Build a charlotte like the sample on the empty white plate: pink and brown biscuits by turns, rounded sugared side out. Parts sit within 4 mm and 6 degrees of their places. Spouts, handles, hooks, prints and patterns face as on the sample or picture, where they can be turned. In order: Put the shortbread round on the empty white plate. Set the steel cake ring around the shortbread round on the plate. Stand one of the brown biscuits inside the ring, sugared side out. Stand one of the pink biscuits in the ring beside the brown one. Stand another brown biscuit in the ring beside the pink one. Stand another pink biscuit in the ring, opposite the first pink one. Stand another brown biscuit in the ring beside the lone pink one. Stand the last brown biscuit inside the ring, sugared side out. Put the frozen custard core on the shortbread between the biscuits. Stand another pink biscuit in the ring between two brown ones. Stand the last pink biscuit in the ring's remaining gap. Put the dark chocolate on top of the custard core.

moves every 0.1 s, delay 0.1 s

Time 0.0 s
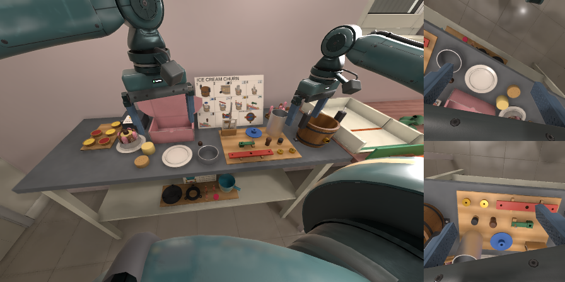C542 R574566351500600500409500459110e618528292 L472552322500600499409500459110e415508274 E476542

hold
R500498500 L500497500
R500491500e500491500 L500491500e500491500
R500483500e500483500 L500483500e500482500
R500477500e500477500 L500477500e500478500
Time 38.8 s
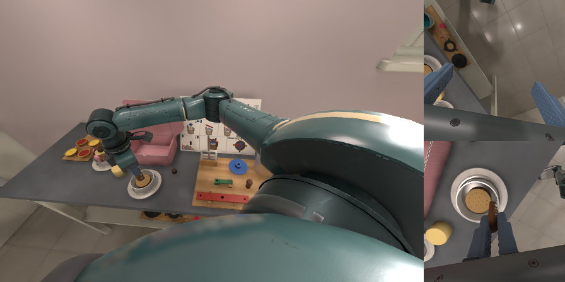C545 R432609320500600500562500421011e504554341 L411552239500600500427500431110e382520174 E457545

R498512501
R498520501
R499525500
R499525500e498508497
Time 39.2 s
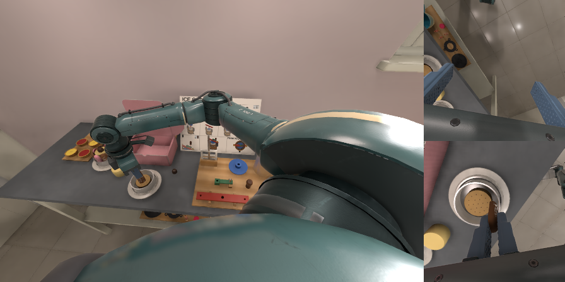C545 R431616320500600500561500421011e504556340 L411552239500600500427500431110e382520174 E457545

R500522500501499500500
R500518500
R500516500500500500500
R500513500
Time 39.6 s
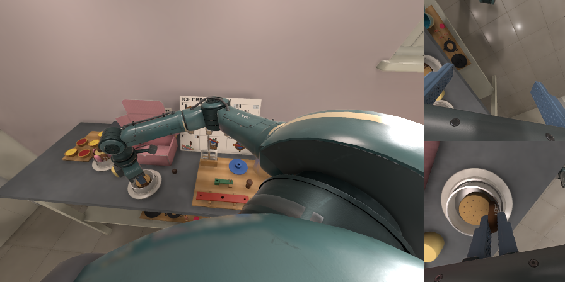C545 R431625320500600500562500422011e503560339 L411552239500600500427500431110e382520174 E457545

R500510500
R500506500
R500504500
hold
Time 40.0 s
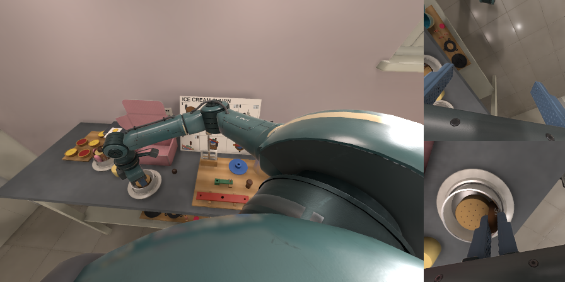C545 R431629320500600500562500421011e503562338 L411552239500600500427500431110e382520174 E457545

hold
hold
R500500500500500500507
hold
hold
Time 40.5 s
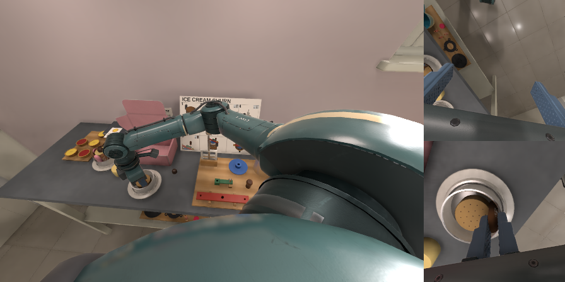C545 R431629320500600500562500421016e503562338 L411552239500600500427500431110e382520174 E457545

hold
R501497500
R501492500
R501479501
R503462501
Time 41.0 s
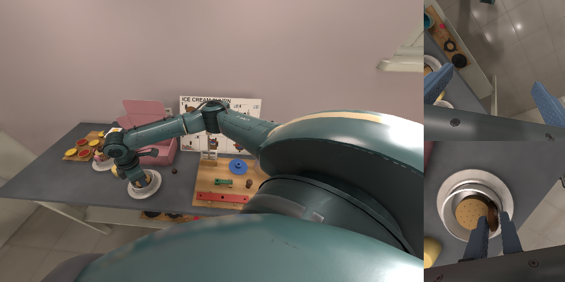C545 R431628320500600500562500422018e503561338 L411552239500600500427500431110e382520174 E457545

R512452503500501500500
R526454507500502500500
R539466512500503500500e537480518
R548482514500504500500e545488516
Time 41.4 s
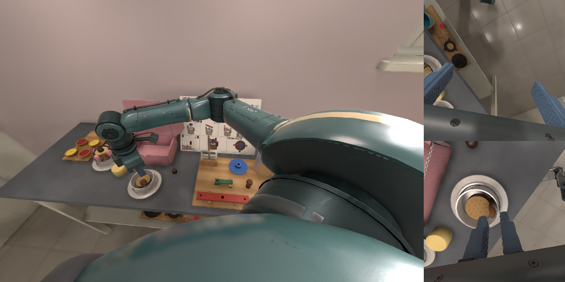C545 R437609322500600501561501421018e509554343 L411552239500600500427500431110e382520174 E457545

R553494515499504499500e553495513
R555499516499504499500
R554500516500505499500
R554501517500505499500
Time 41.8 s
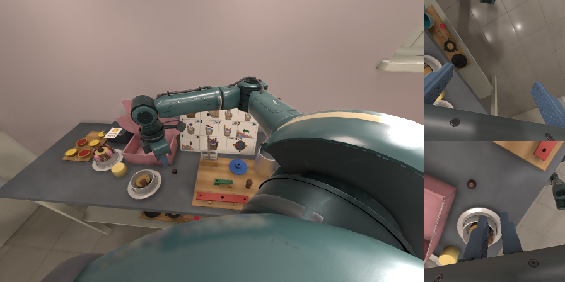C545 R459604328499600500556500417018e532550349 L411552239500600500427500431110e382520174 E457545

R554501517500504500500
R554501518500504500500
R553500518499504499500
R553500519499504499500
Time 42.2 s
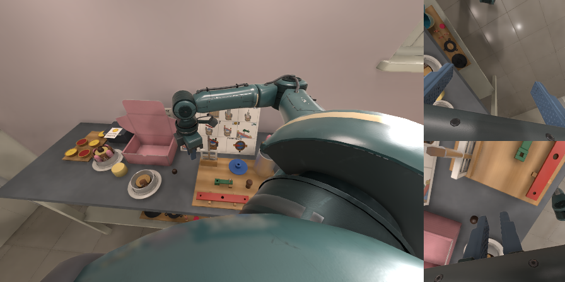C545 R483605336499600501550501413018e558548347 L411552239500600500427500431110e382520174 E457545

R553501519500504500500
R553500520500504500500
R552500520500504499500
R552500522500505499500
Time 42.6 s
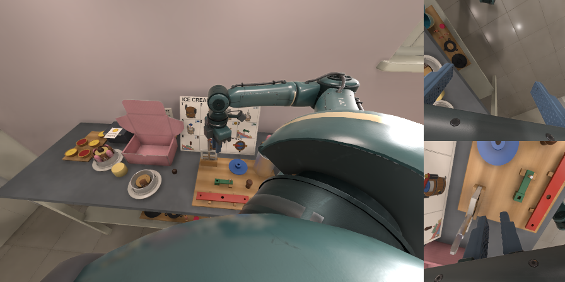C545 R507605344499600500545500410018e581543336 L411552239500600500427500431110e382520174 E457545

R552500522500505500500
R551500522500504500500
R551500523500504499500e524492473
R551500524500504499500
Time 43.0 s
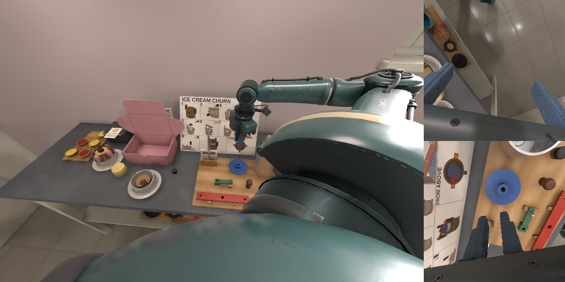C545 R529605354499600500538500408018e596537323 L411552239500600500427500431110e382520174 E457545

R550500524500504500500
R551500525500505500500
R551502525500505499500
R550505526500504499500
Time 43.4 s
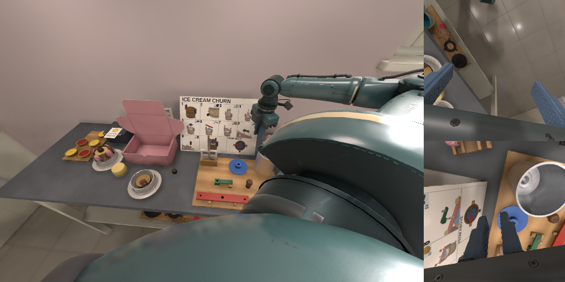C545 R552605365499600500532500405018e604534313 L411552239500600500427500431110e382520174 E457545

R550513526500504500500
R549525526500504500500e499506503
R546528525501504500500e496508508
R541521523501503500500
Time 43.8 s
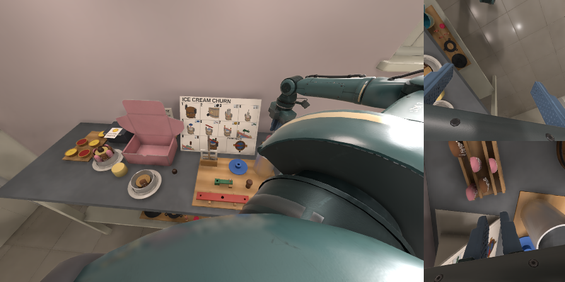C545 R574611376500600499526499403018e604534312 L411552239500600500427500431110e382520174 E457545

R530513516500502499500
R516505509500502499500
R507501505
hold
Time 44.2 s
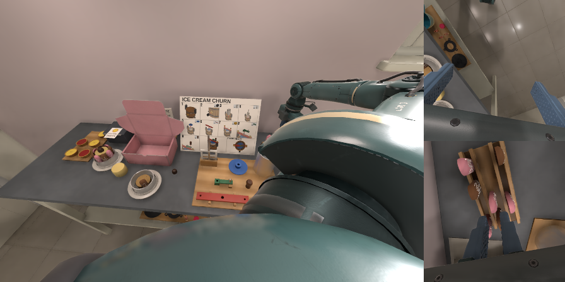C545 R587617384500600499522499402018e602535315 L411552239500600500427500431110e382520174 E457545

hold
hold
hold
R500505499
R500511499
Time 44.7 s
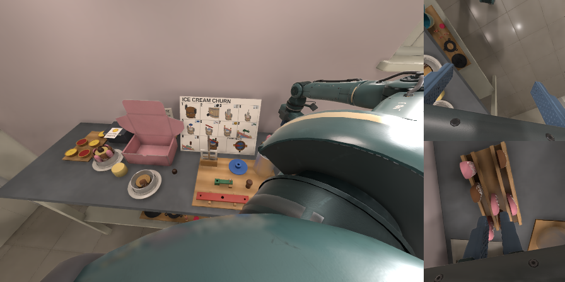C545 R588617384500600500522500402018e602536316 L411552239500600500427500431110e382520174 E457545

R500517499
R500521499
R500521500
R500517500
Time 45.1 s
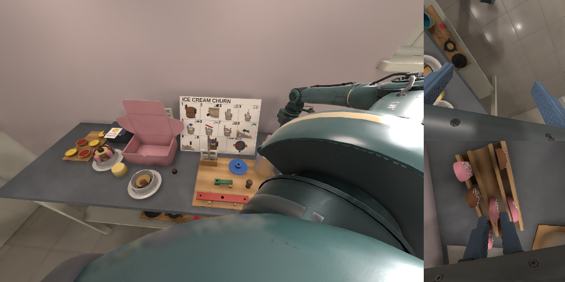C545 R588624384500600500521500402018e601536318 L411552239500600500427500431110e382520174 E457545

R500511500
R500506500501500500500
R500503500
hold
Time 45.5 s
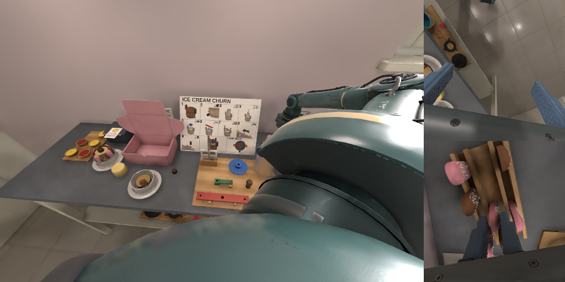C545 R588630384500600500522500402018e599537320 L411552239500600500427500431110e382520174 E457545

hold
R500500500500500500491
hold
hold
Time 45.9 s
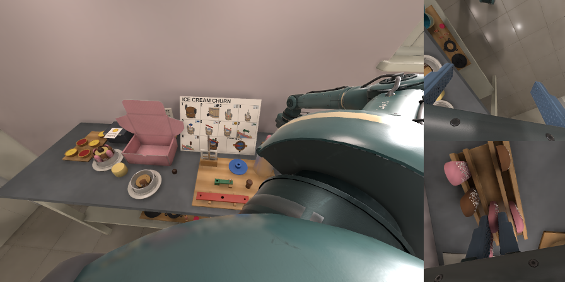C545 R588630384500600500522500402011e599537320 L411552239500600500427500431110e382520174 E457545

hold
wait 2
R500495500
R500488500
R499473499
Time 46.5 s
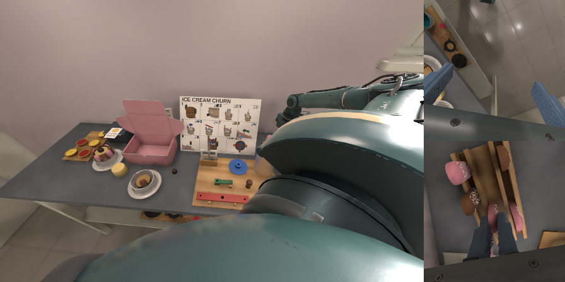C545 R588628384500600500522500402011e599537319 L411552239500600500427500431110e382520174 E457545

R496457497
R487446493499501500500
R477444488e511496481
R465454482500502500500
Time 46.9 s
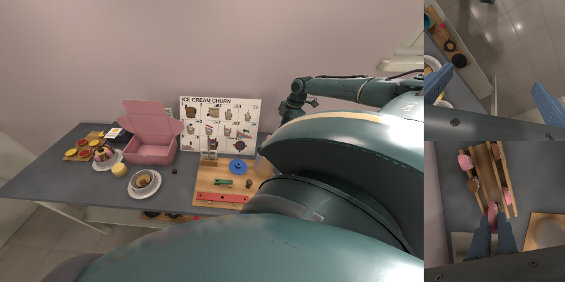C545 R584609382500600500521500402011e603534313 L411552239500600500427500431110e382520174 E457545

R456469477500503500500
R452485475500503500500
R450496474499503501500
R449500474499503501500
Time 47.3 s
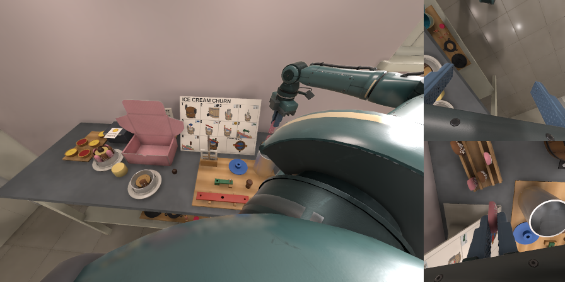C545 R565597372500600501517501401011e606533309 L411552239500600500427500431110e382520174 E457545

R449501475500503500500
R450501475500503500500
R449501476499503501500
R449500477499503501500
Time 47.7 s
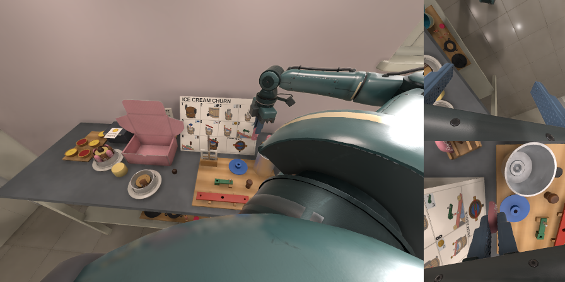C545 R543597360500600501512501401011e603533314 L411552239500600500427500431110e382520174 E457545

R450500477500503500500
R449500477500503500500
R449500478500503500500
R449501478500504501500
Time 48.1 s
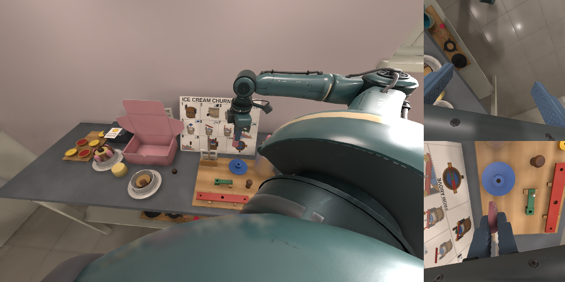C545 R521597350500600501508501400011e594538326 L411552239500600500427500431110e382520174 E457545

R448500479499504501500e459512532
R448500480499503500500e453510531
R448500481500503500500
R448500481500503500500
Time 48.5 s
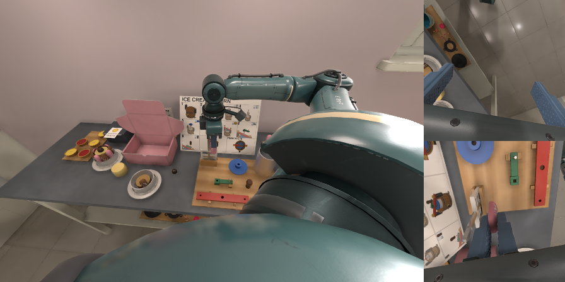C545 R498597341501600500503500400011e576543340 L411551239500600500427500431110e382520174 E457545

R448500481500503501500
R448500482500503501500
R448500483500503501500
R447500483500503500500
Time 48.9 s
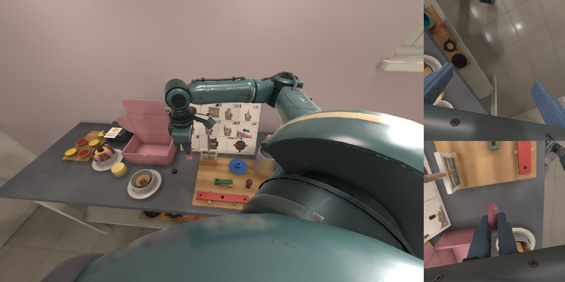C545 R475597333500600500498500400011e551547348 L411551239500600500427500431110e382520174 E457545

R447500483500503500500
R446504483500503501500
R447510484500503501500
R448520485500503500500e449507486
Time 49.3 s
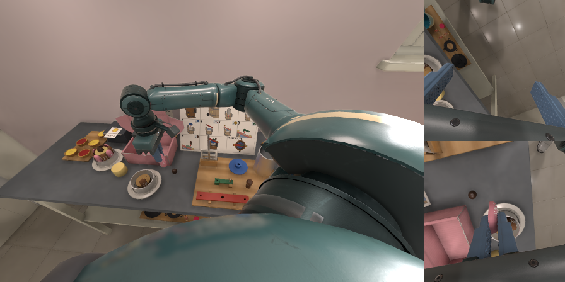C545 R452598325500600500493500400011e525550348 L411551239500600500427500431110e382520174 E457545

R449528485500503500500e451509482
R453526486501502501500
R460517489501502501500
R475508494500501501500
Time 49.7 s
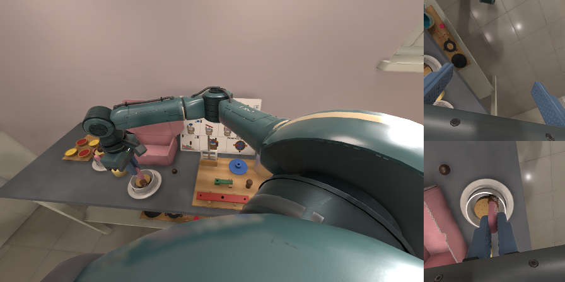C545 R430608319501600500489500401011e504554341 L411552239500600500427500431110e382520174 E457545

R488503497
R496501499
R499500500
hold
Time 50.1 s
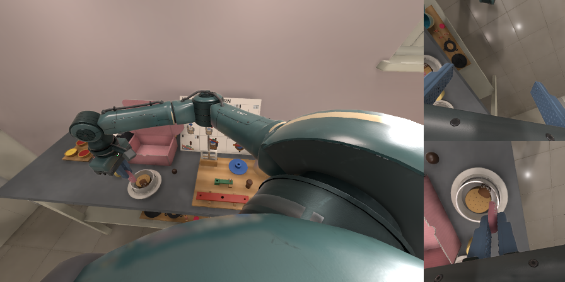C545 R425610317500600500489500401011e497555337 L411552239500600500427500431110e382520174 E457545

hold
R500506501500501500500
R499512501
R499520500
R499525500
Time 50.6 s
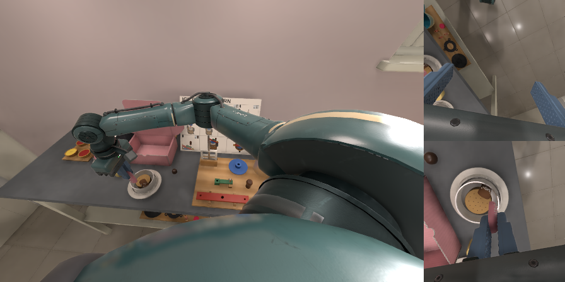C545 R425612318500600500488500401011e497556336 L411552239500600500427500431110e382520174 E457545

R500526500
R500522500
R501519500
R500516500
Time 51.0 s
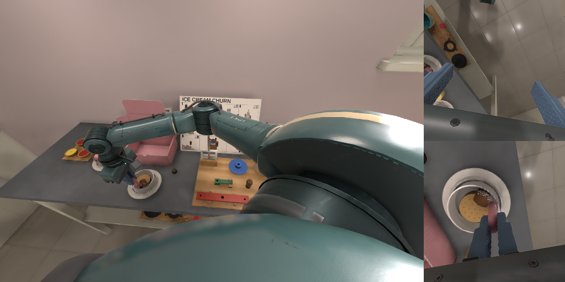C545 R424623318500600500488500401011e497561335 L411552239500600500427500431110e382520174 E457545

R500513500
R500509500
R500506500
R500504500
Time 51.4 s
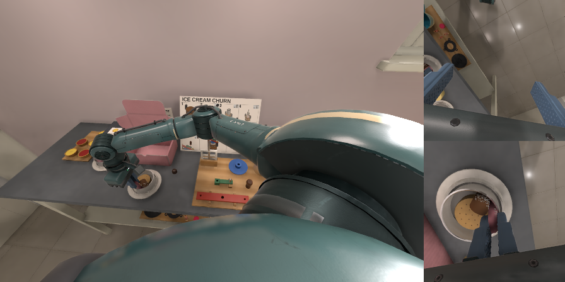C545 R424628318500600500488500401011e497564334 L411552239500600500427500431110e382520174 E457545

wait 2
R500500500
hold
R500500500500500500507
hold
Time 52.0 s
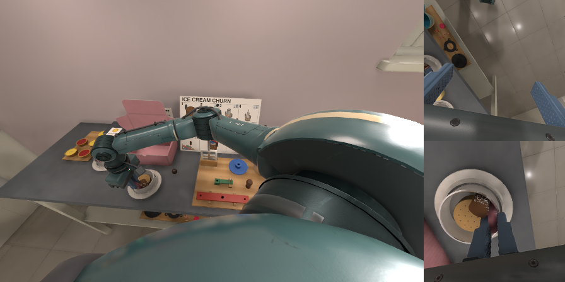C545 R424629318500600500488500401011e497564333 L411552239500600500427500431110e382520174 E457545

hold
hold
R500499500
R500495500
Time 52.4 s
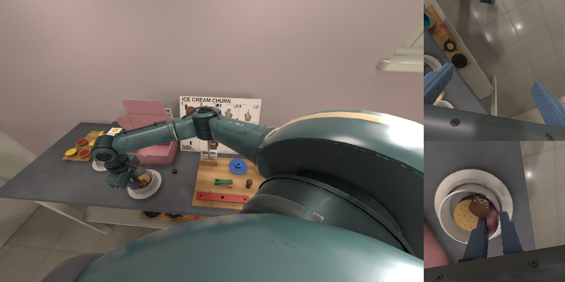C545 R424629318500600500488500401018e497564333 L411552239500600500427500431110e382520174 E457545

R500488500e501490504
R502472501
R506458502
R517453504
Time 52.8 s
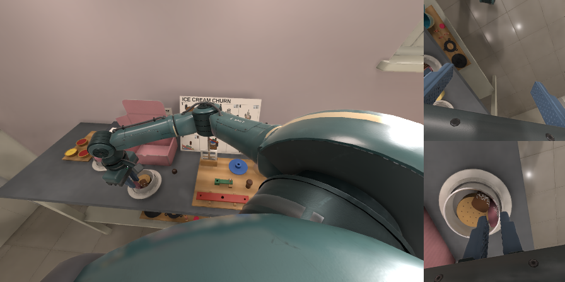C545 R425623318500600500488500401018e497561335 L411552239500600500427500431110e382520174 E457545

R530457506500498500503
R542471509500497500500
R550487511500497500500
R553497512499497499500e549496516
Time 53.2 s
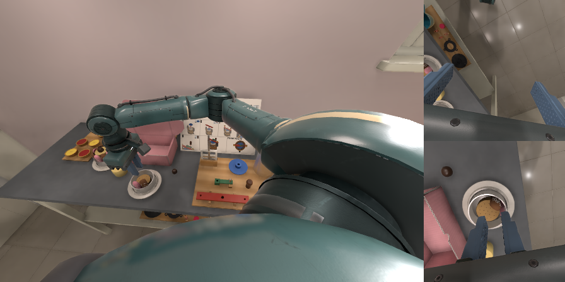C545 R437605320499600500490500400021e509553343 L411552239500600500427500431110e382520174 E457545

R554500512499497499500e553494513
R554501512500497499500e555496509
R554501513500497499500
R553501514500497500500
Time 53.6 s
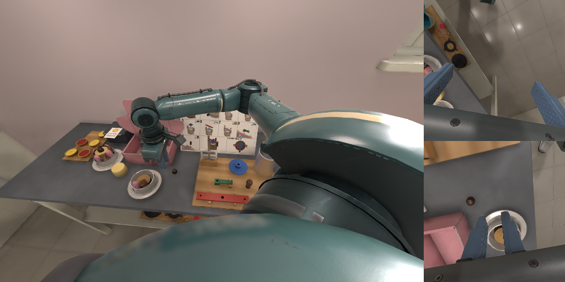C545 R460605326499600500495500400021e532552349 L411552239500600500427500431110e382520174 E457545

R553501515500496500500
R552501515499496499500
R551500516499497499500
R552500517500497499500
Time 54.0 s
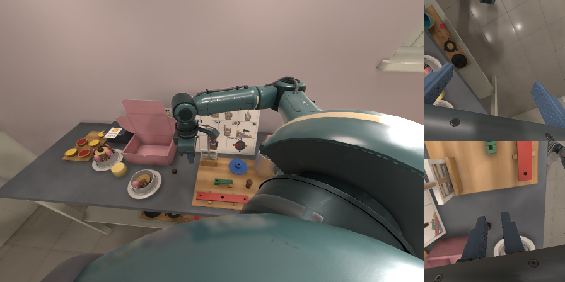C545 R483605332499600500500500400021e557549347 L411552239500600500427500431110e382520174 E457545

R551500518500497499500
R550500519500497500500
R551501521500497500500
R550501521500497499500
